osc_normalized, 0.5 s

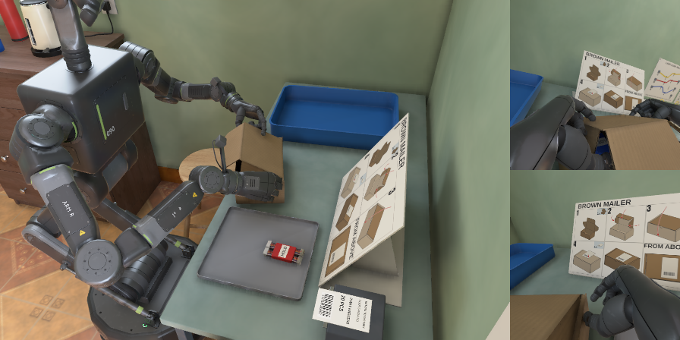R 531 21 879, 13 69 -71, 98 0 17, 8, tips 15 30 125, 16 63 126, 6 44 74, -10 40 66, -21 39 60. L 415 204 906, 28 -83 -49, -95 -17 -26, 36, tips 16 -13 124, 15 -85 126, 6 -43 73, -10 -40 65, -21 -39 58. Base. Camera 770 -780 1617, -26 73 -63, 95 30 -5

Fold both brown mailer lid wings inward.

[0.003, 0.002, -0.002, 0.000, 0.000, 0.000, 0.82, 0.000, 0.000, 0.000, 0.000, 0.000, 0.000, 0.000, 0.000, 0.000, 0.000, 0.000, 0.000, 0.000, 0.000, 0.000, -0.012, 0.022, 0.013, 0.050, 0.177, -0.172, 0.20, 0.000, 0.000, 0.000, 0.000, 0.000, 0.000, 0.000, 0.000, 0.000, 0.000, 0.000, 0.000, 0.000, 0.000, 0.000, 0.000, 0.000, 0.000]
